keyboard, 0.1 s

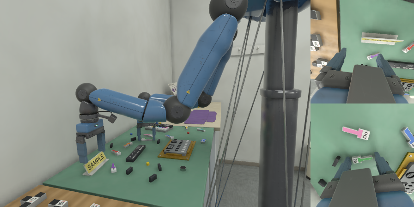R -65 345 1022, 0 100 0, 100 0 -5, 73. L -244 273 661, 0 100 0, 33 0 94, 94. Base. Camera 1161, -1 15 99, 100 5 0

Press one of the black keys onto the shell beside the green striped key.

R> x23
